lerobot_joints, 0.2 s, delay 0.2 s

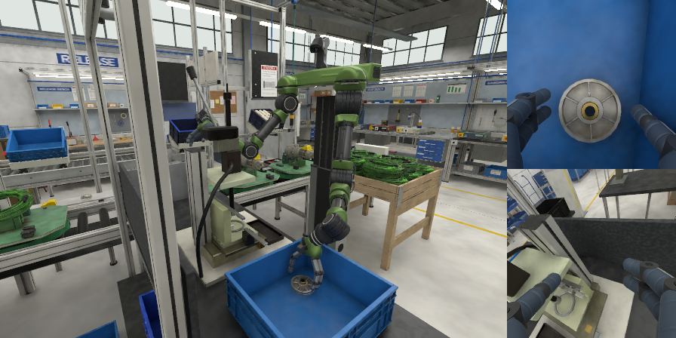R joints 18 36 99 81 -105 75, 698 -209 1382, 68 49 -55, 46 -86 -21, 75, tips 0 -46 145, 12 46 147, -12 46 147. L joints 34 16 69 44 -90 49, 572 425 934, 39 5 -92, 6 -100 -2, 97, tips 0 58 146, 12 -57 146, -12 -57 146. Torso joints 816. Camera 1142 943 1564, -55 -79 -27, -82 57 -1
{"right_j1.pos": 17.9, "right_j2.pos": 36.0, "right_j3.pos": 98.8, "right_j4.pos": 81.2, "right_j5.pos": -104.7, "right_j6.pos": 75.1, "right_grip.pos": 60, "right_thumb_x.pos": 0.0, "right_thumb_y.pos": -46.1, "right_thumb_z.pos": 145.4, "right_index_x.pos": 11.5, "right_index_y.pos": 46.1, "right_index_z.pos": 146.5, "right_middle_x.pos": -11.5, "right_middle_y.pos": 46.1, "right_middle_z.pos": 146.5, "left_j1.pos": 33.6, "left_j2.pos": 16.0, "left_j3.pos": 69.3, "left_j4.pos": 43.8, "left_j5.pos": -89.6, "left_j6.pos": 49.3, "left_grip.pos": 77, "left_thumb_x.pos": 0.0, "left_thumb_y.pos": 57.6, "left_thumb_z.pos": 145.5, "left_index_x.pos": 11.5, "left_index_y.pos": -56.7, "left_index_z.pos": 146.4, "left_middle_x.pos": -11.5, "left_middle_y.pos": -56.7, "left_middle_z.pos": 146.4, "t1.pos": 815.8}

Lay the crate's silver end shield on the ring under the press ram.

{"right_j1.pos": 17.9, "right_j2.pos": 35.9, "right_j3.pos": 99.0, "right_j4.pos": 81.2, "right_j5.pos": -104.8, "right_j6.pos": 75.2, "right_grip.pos": 59, "right_thumb_x.pos": 0.0, "right_thumb_y.pos": -46.4, "right_thumb_z.pos": 145.3, "right_index_x.pos": 11.5, "right_index_y.pos": 45.7, "right_index_z.pos": 146.5, "right_middle_x.pos": -11.5, "right_middle_y.pos": 45.7, "right_middle_z.pos": 146.5, "left_j1.pos": 33.6, "left_j2.pos": 16.7, "left_j3.pos": 64.7, "left_j4.pos": 43.9, "left_j5.pos": -86.7, "left_j6.pos": 46.5, "left_grip.pos": 78, "left_thumb_x.pos": 0.0, "left_thumb_y.pos": 57.6, "left_thumb_z.pos": 145.5, "left_index_x.pos": 11.5, "left_index_y.pos": -57.1, "left_index_z.pos": 146.4, "left_middle_x.pos": -11.5, "left_middle_y.pos": -57.1, "left_middle_z.pos": 146.4, "t1.pos": 815.8}
